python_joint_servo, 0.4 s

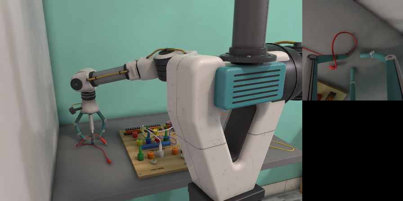R joints 89 -12 -107 45 99 -76 64, 679 145 3, 1 0 -100, 99 -13 1, 50, tips 0 -30 190, 29 16 191, -28 16 191. Torso joints 335. Base. Camera -317 320 516, 86 -40 -31, -43 -90 -1
arm.servo_j([1.558, -0.218, -1.862, 0.777, 1.720, -1.327, 1.117])
arm.gripper.move(0.050)
arm.move_thumb(0.000, -0.030, 0.190)
arm.move_index(0.029, 0.016, 0.191)
arm.move_middle(-0.028, 0.016, 0.191)
torso.move(0.335)
base.move(0.000, 0.000, 0.000)

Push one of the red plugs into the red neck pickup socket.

arm.servo_j([1.539, -0.231, -1.868, 0.750, 1.719, -1.325, 1.105])
arm.gripper.move(0.098)
arm.move_thumb(0.000, -0.055, 0.195)
arm.move_index(0.048, 0.028, 0.196)
arm.move_middle(-0.048, 0.028, 0.196)
torso.move(0.333)
